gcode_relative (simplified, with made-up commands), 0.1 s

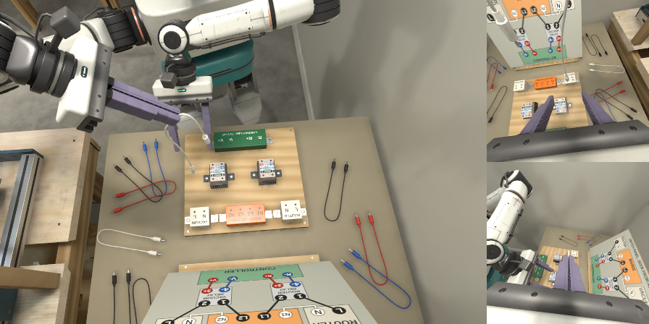R 459 -168 471, 20 68 -71, 96 -29 0, 2. L 395 -150 233, 52 -16 -84, -29 -96 0, 70. Base. Camera 780 -145 930, -38 13 -91, 36 93 -2

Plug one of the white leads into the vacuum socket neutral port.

T1 G91 G1 X0.0 Y0.0 Z0.0 A0.0 B0.0 C0.0 S0.4
